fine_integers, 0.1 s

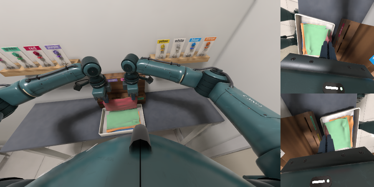R 445 39 138, -1 0 -100, -99 -12 1, 3. L 422 184 140, 1 -1 -100, 99 15 1, 3. Base. Head 0 48. Camera 108 0 543, 67 0 -74, 0 -100 0
44538,3945,13814,23542,-20793,-116,297,42213,18380,14041,20450,23698,40,301,0,0,0,4,8359

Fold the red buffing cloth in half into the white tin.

44537,3946,13314,23541,-20791,-103,0,42214,18380,13541,20458,23696,41,0,-5,-13,-2,-6,8333
